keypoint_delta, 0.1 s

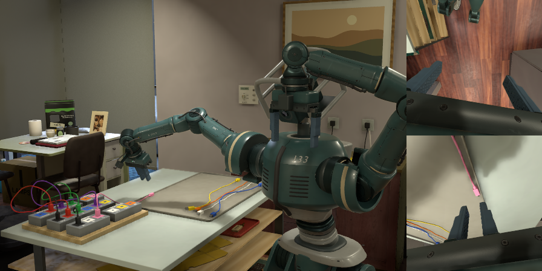R -255 533 2046, 27 89 38, -82 1 57, 21. L 221 221 1199, 0 100 0, 67 0 -75, 110. Base. Camera 633, 0 17 99, 100 1 0

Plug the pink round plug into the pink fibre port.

R502516498499497511497497508 L500500500
